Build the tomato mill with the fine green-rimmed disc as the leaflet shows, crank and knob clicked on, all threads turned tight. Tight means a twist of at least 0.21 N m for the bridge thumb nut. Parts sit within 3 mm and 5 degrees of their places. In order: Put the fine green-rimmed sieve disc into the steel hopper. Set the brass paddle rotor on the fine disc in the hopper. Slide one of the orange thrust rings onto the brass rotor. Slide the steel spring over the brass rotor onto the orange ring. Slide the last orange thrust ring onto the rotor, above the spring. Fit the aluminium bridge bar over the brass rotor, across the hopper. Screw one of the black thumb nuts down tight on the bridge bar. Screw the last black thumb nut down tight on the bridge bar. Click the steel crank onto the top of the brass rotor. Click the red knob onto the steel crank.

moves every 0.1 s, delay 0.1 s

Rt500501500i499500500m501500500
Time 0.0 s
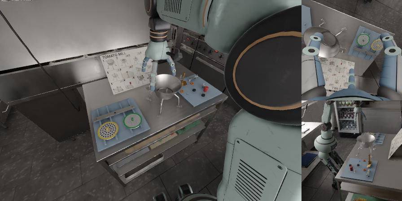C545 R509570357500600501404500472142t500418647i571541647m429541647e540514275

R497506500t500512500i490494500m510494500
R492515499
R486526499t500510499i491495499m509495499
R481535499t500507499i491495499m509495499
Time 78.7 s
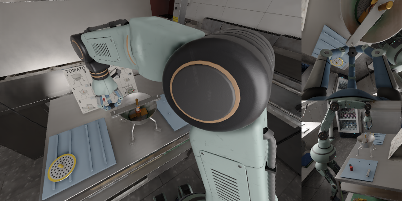C545 R458595337500600500555500417020t500484646i517510646m484510646e521520278

R500514500500499500500
R500511500
R500509500
R500509500
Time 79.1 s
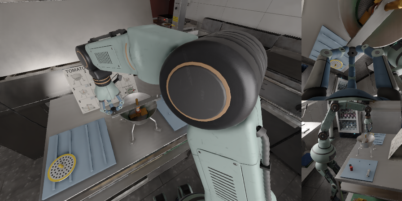C545 R458601337500600500556500417020t500484646i517510646m484510646e520521279

R500506500
hold
hold
R501501501500510500500
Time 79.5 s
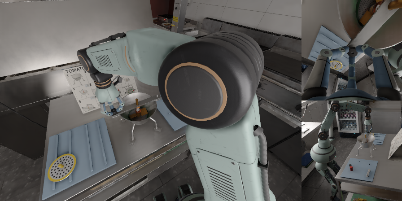C545 R458603337500600500556500417020t500484646i517510646m484510646e520521280

R501501501500522500500
R501501501500538500500
R501501502500550499500
R501501502500556499500
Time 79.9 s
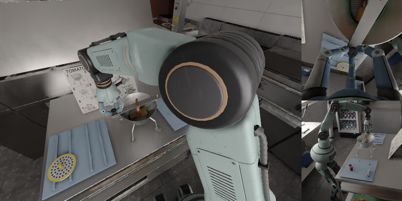C545 R458603337500600500517500401020t500484646i517510646m484510646e520521280

R501501502500558500500
R502501502501559500500
R502501501501558499500
R502501501500558499500t500512494i480488488m518488489
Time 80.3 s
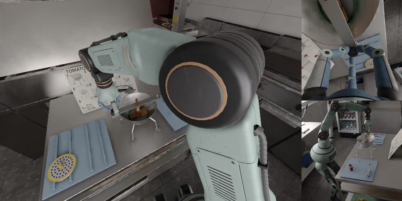C545 R458603338500600501436500423020t500485646i518510646m485511646e520521280

R502501501500558500500
R502501501500558500500
R502501501500558499500
R502501500500558499500i479490488m516487490
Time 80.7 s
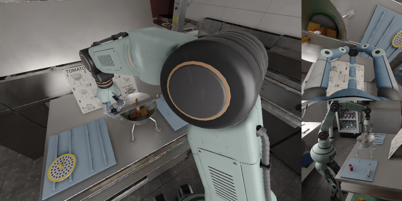C545 R459603337500600500400500499020t500485646i519510646m486512645e521521280

R502501500501558499500
R501501500501559500500
R501501500500558500500
R501501500500558499500i478491489m514488491
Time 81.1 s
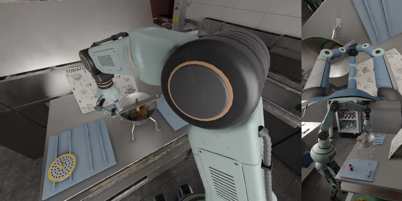C545 R459603337499600500435499576020t500484646i519509646m486511645e521520279

R501501500500558499500
R501501500501557499500
R501501500501558499500i477492488
R500501500500558500500
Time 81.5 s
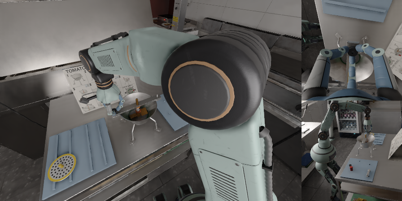C545 R459603336500600500516500599020t500483646i519509646m486510645e521520279

R500501500500558500500
R501501501500558499500
R500501501500557499500
R500501501500558499500
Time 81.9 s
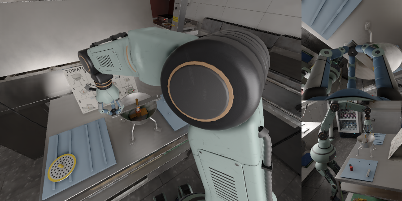C545 R458603336500600500586500551020t500483646i518509645m485509645e521520279

R500501501500558499500t501515493m516490491
R500501501501558499500
R500501501501553499500
R501501501500535500500
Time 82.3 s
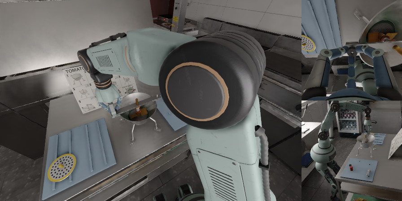C545 R458603337500600500595500469020t500483646i516510645m484508646e520521279

R501501501500513500500t501514493i480490489m518491490
hold
hold
R500501500500499499500t501511495i486492492m514493493
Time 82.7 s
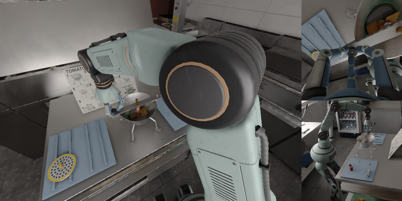C545 R458603337500600500587501450020t500483646i516510645m483508646e520521279

R501501500500498499500t500504499i495497498m505498498
R501501500500494500500t500499500i501500500m499500500
R502501500500487500500t500497500i503502500m498501500
R502501500499470500500t500495500i504502500m496503500
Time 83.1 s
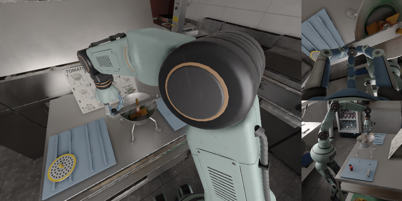C545 R458603337500600501590500456023t500482646i517511645m481508646e520521279

R502501500499453500500t500493500i506503501m496505500
R501500501500445500500t500493500i503501501m497504500
R500499501500444501500t500496500
R500499500500444501500t500499500
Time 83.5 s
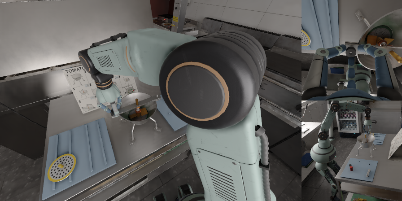C545 R458604337500600500597500525036t500474647i522513646m477513646e521521279

R500500500500445500500t500501500
R500500500499445500500i501500500
R500500500499443500500
R500500500500444501500
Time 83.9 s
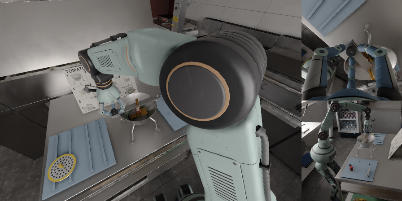C545 R458604337500600500545500589036t500474646i522513646m477513646e521521279

R500500500500445501500
R500500500500443500500
R500500500500443500500
R500500500499445500500
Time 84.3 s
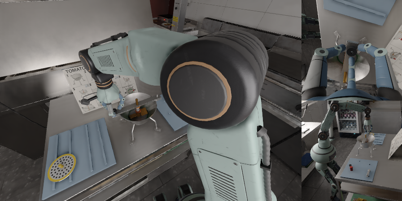C545 R458603337500600501462499593036t500474646i523513646m477513646e521520279

R500500500499445500500
R500500500500443500500
R500500500500445500500
R500500500500444500500
